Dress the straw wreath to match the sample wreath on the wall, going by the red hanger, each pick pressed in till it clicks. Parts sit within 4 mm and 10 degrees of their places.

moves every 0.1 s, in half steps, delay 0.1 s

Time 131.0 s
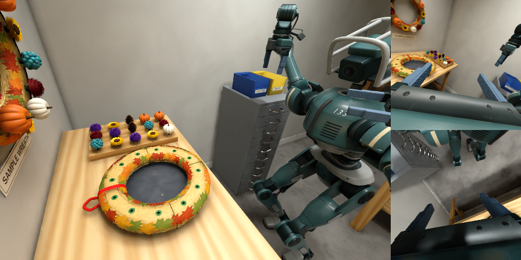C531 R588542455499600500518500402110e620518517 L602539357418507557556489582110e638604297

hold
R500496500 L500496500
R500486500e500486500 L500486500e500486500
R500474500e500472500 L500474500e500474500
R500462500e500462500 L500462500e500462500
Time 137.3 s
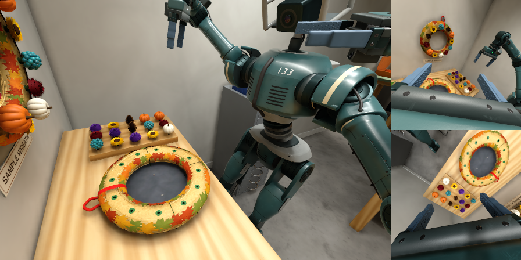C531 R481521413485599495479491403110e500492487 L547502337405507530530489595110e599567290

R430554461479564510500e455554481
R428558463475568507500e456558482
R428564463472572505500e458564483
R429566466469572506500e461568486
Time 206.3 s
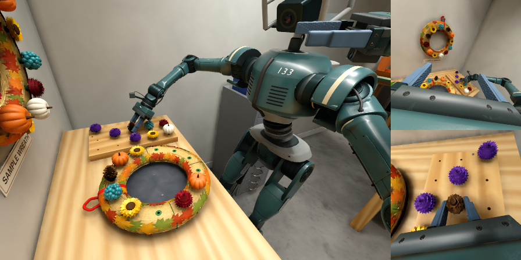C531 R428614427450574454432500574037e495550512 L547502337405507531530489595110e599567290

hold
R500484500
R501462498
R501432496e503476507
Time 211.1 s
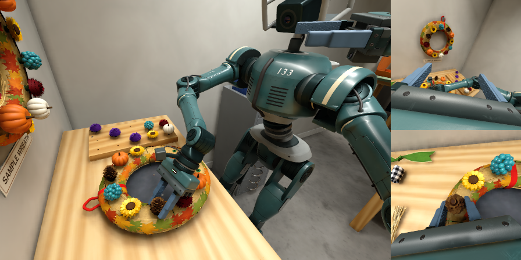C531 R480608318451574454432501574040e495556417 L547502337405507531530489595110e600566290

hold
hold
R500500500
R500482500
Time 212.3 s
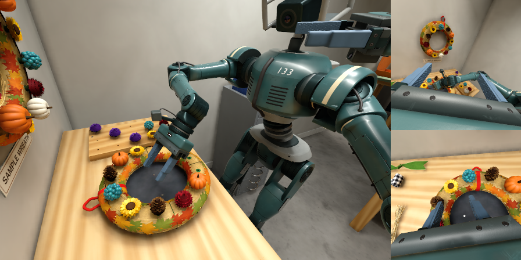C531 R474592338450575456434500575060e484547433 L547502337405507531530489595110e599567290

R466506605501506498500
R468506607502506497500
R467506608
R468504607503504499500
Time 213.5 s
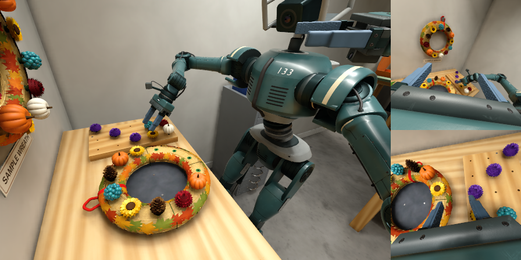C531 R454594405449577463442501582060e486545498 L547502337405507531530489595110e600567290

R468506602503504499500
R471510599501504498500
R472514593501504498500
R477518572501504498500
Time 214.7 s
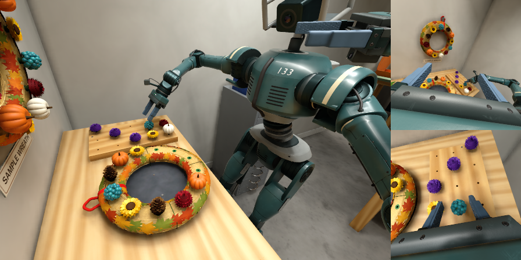C531 R445601436448578466446500584060e504545523 L547502337405507531530489595110e600567290

R500562500
R500554500e491508492
R502538501e493502493
R500518500500500500460
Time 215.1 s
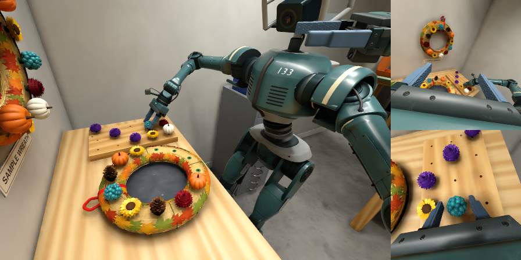C531 R445613436448579467446500584060e503547521 L547502337405507530530489595110e600567290

R500508500500500500460
R500506500500500500460
R500502500500500500460
R500502500500500500490
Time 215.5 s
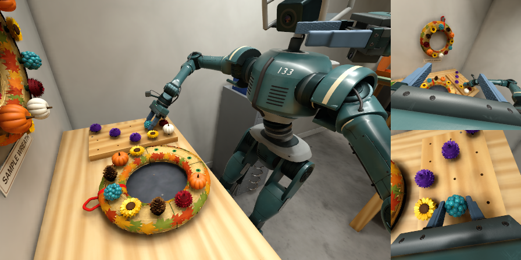C531 R445614436448579466446500584047e502547520 L547502337405507530530489595110e600567290

R500502500500500500490
R500502500500500500490
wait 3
R500484500
R501462498
R503436492
R508424481
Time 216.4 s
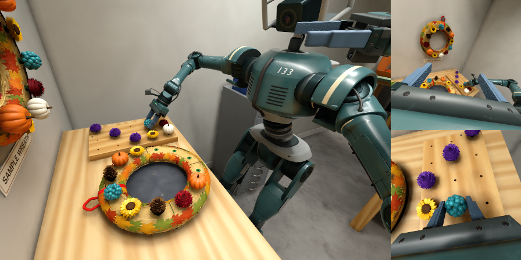C531 R445611436448578466446500584047e503546521 L547502337405507531530489595110e599567290

R520432450
R533452421
R538468402e440496432
R540478399
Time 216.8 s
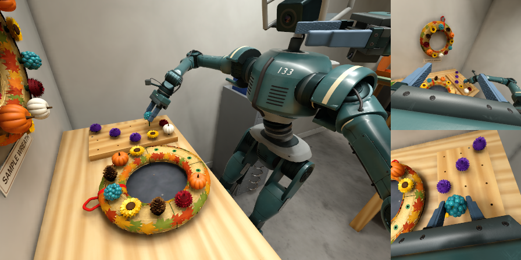C531 R449597426448579466446500584047e498545517 L547502337405507530530489595110e600567290

R543486396
R543492396
R538496402
R536500408e464500405
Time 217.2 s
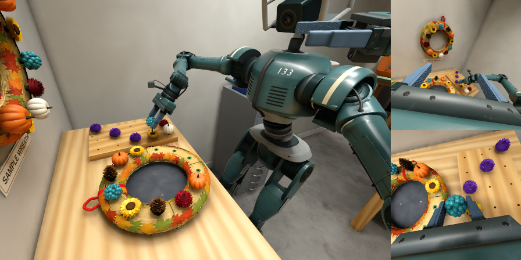C531 R458594404448579467446500584047e486545498 L547502337405507530530489595110e600566290

R530508428
R522516447
R512520472
R504518491
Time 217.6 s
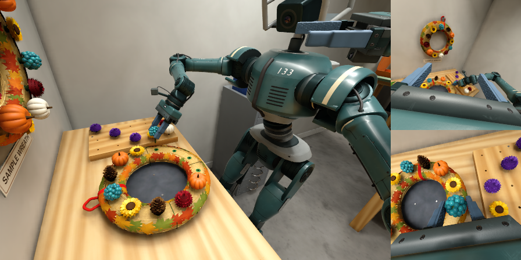C531 R464595389448579467446500584047e480546481 L547502337405507530530489595110e600566290

R500510500
hold
R500500500
hold
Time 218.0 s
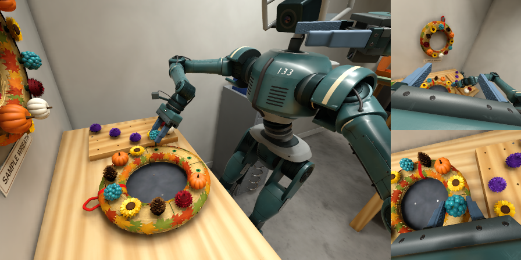C531 R465598387448579466446501584047e479548480 L547502337405507531530489595110e600566290

R500502500
R500508500
R500518500
R500526500
R500532500
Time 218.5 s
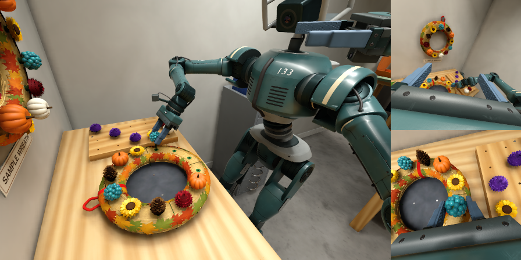C531 R465600387448579466446500584047e479549480 L547502337405507531530489595110e600567290

R500536500
R500536500
R500536500
R500530500
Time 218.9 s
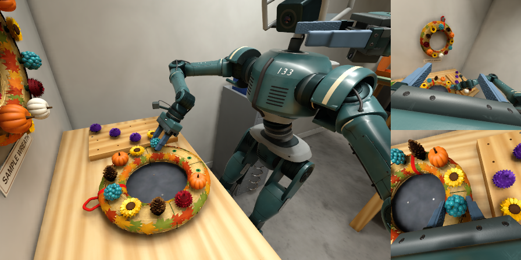C531 R465608387448579466446500584047e480552479 L547502337405507531530489595110e600567290

R502508501
R503496502
R503492502
hold
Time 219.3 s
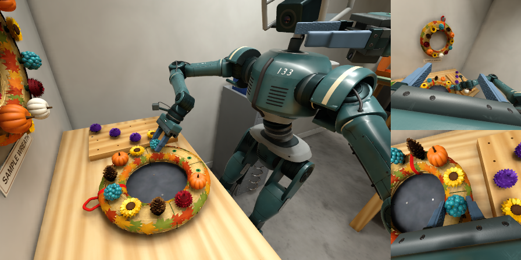C531 R464608387448579466446501584047e480553480 L546502337405507531530489595110e600567290

hold
R503492502502500501512
hold
hold
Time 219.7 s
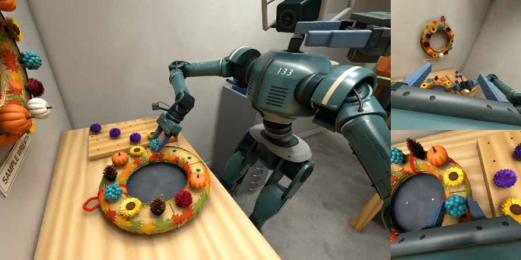C531 R464608387448579466446500584056e480553479 L547502337405507531530489595110e600566290

hold
R500490500e498488499
R500468500e497478501
R499450512e499472519
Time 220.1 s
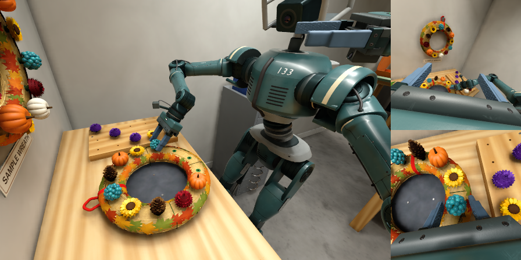C531 R465606387448579467446500584059e480552479 L547502337405507531530489595110e600567290

R498440535e505468542
R496450565501500498506e516472569
R497476593e530480598
R497496607501500498500
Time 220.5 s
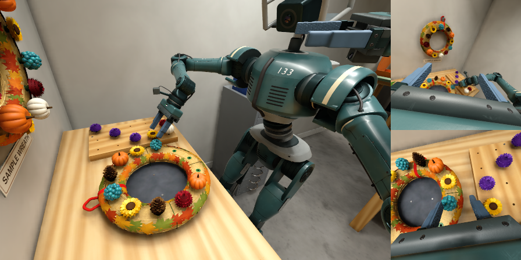C531 R464595397448579467446500584065e481546487 L547502337405507531530489595110e600567290

R496504611501500498500
R495504613
R496504611501500498500
R496508609502500497500
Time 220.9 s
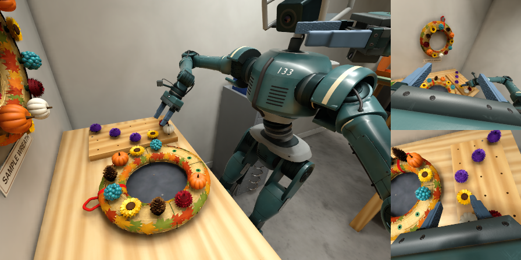C531 R463595421449580467446500584065e493544511 L547502337405507531530489595110e600567290

R496510601
R498514588
R498520569
R498524545501500498500
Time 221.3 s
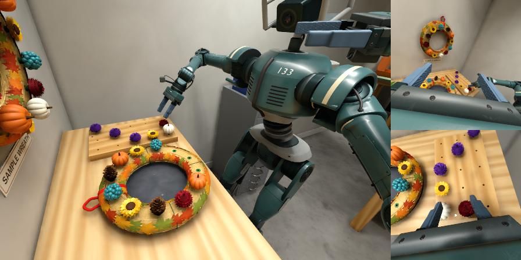C531 R463598441450580468446500584065e512543529 L547502337405507531530489595110e600567290

R496520519
R498514503
hold
R500502500
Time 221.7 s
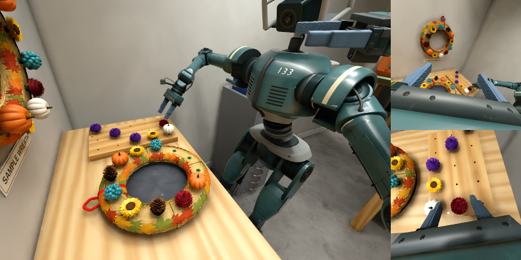C531 R463602445451581468446500584065e517542532 L547502337405507531530489595110e600567290

hold
hold
R500524500
R500548500
R500560500
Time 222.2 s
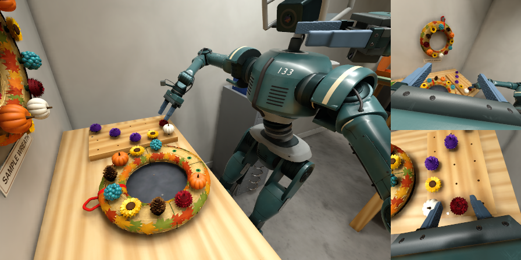C531 R463605445450581468446500584065e517542532 L547502337405507530530489595110e600567290

R500554500
R500538500
R500520500500500500460
R500510500500500500460
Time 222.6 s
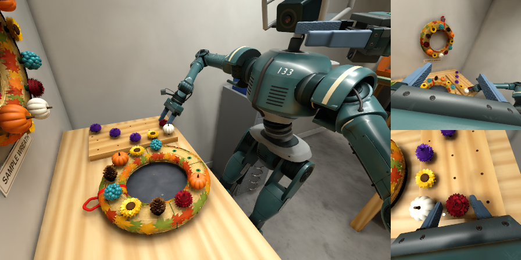C531 R463615445451581468446500584065e514544530 L547502337405507530530489595110e600567290

R500504500500500500460
R500502500500500500460
R500502500500500500490
R500502500500500500490
R500502500500500500490
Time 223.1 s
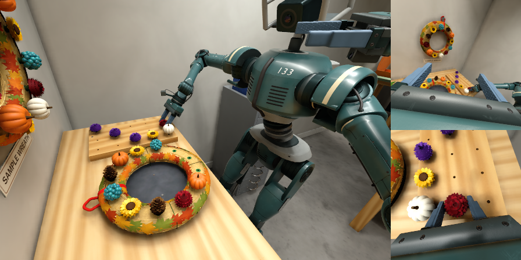C531 R463615445450581468446500584052e513544529 L547502337405507530530489595110e600567290

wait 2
R500484500
R500464500
R501440498
R502426494
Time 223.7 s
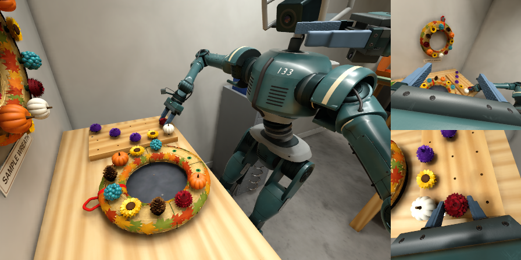C531 R463612445450581468446500584052e514544530 L547502337405507531530489595110e600567290

R510418475
R517422454
R523440431
R529458416e420498440
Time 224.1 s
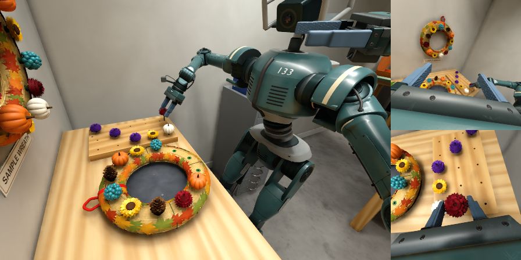C531 R465596440450581468446500584052e513542530 L547502337405507531530489595110e600567290

R532478408e413496425
R531486405e413494411
R533498406
R534502405
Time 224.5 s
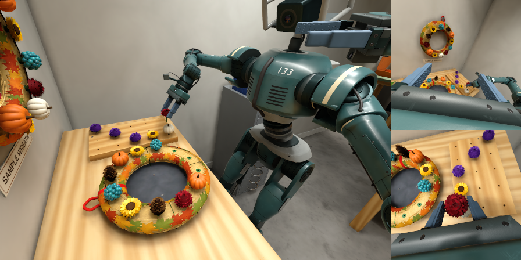C531 R471590421450581468446500584052e496542514 L547502337405507530530489595110e600567290

R535506403
R534508405
R532512411e463508392
R530518418e476510398
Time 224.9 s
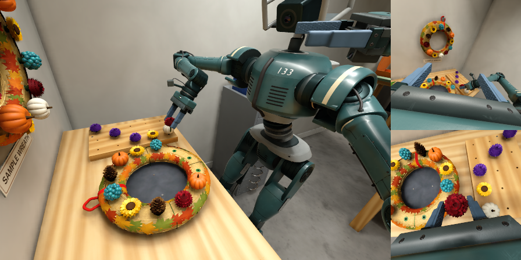C531 R478591401451581468446500584052e482544490 L547502337405507530530489595110e600566290

R523528438e485514427
R514536459
R506530480
R502520494
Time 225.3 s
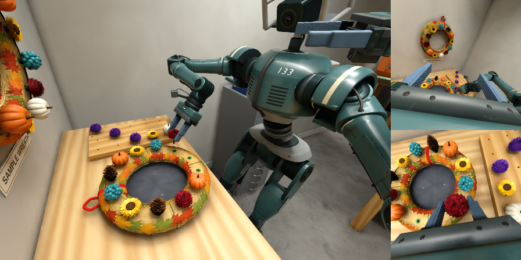C531 R483596387451581468446500584052e478547473 L547502337405507530530489595110e600567290

hold
R499504502
hold
hold
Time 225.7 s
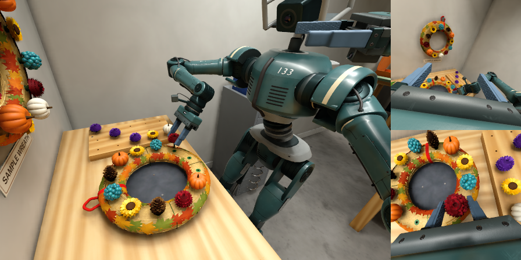C531 R483599386451581468446500584052e478548472 L547502337405507530530489595110e600567290

R502508501
R502518501
R500526500
R500532500
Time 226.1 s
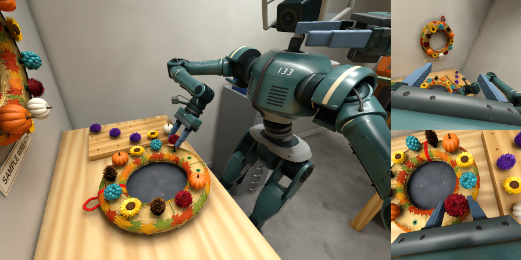C531 R483601387451581468446500584052e478550472 L547502337405507531530489595110e600567290

R500536500
R500538500
R500536500498500499500
R500528500
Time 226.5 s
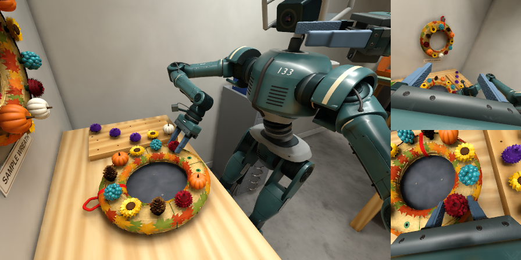C531 R483609386451581468446500584052e479554472 L547502337405507531530489595110e600567290

R502508501e499494497
R502494501e497488501
R502492501
hold
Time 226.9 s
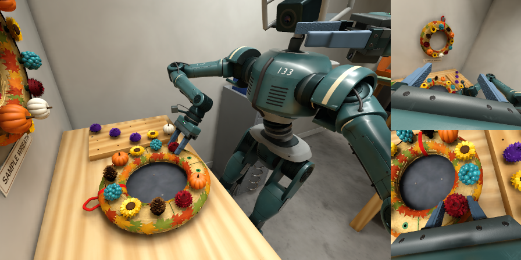C531 R483610386451581467446501584052e479554472 L546502337405507531530489595110e600567290

hold
hold
R502490501502500501512
hold
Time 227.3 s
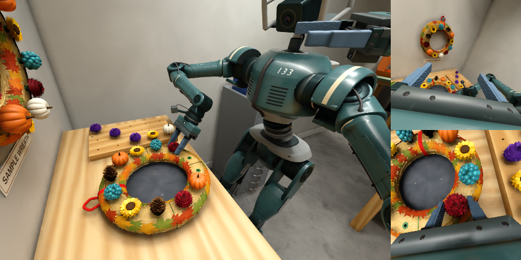C531 R483609386451581467446501584053e479554473 L547502337405507531530489595110e600566290

R503496502500500500500
hold
R500498500
R500480500
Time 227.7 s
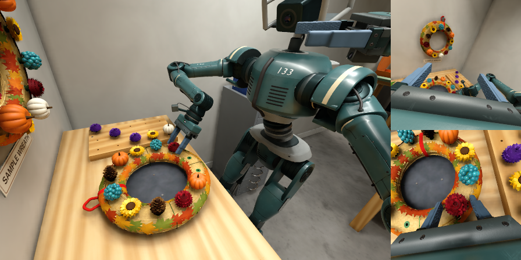C531 R483608387451581467446501584064e479553473 L547502337405507531530489595110e600567290

R496460502
R482448519500492500500
R466450539500482500500
R448464559500472500500
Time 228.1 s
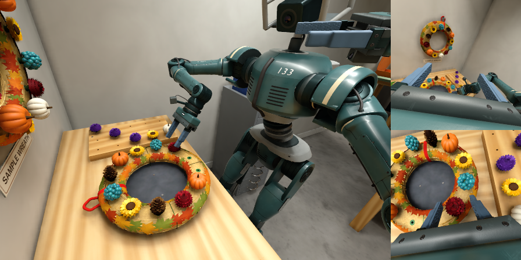C531 R481600389452581466443501582064e479550476 L547502337405507531530489595110e600567290

R437480571500466500500e541474630
R433494576500464500500e553480624
R433500576500464500500e558486610
R436506572500466500500e553488585
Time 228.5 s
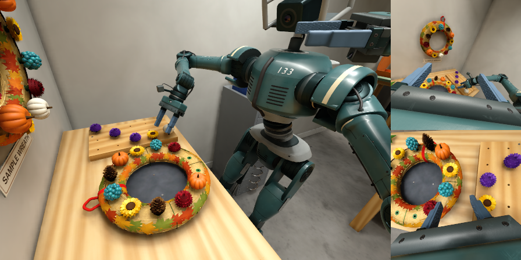C531 R468596404462581455425501566064e487544501 L547502337405507531530489595110e599567290

R439510567500468500500e546494563
R451516554501474503500
R466522539501480503500
R484524520
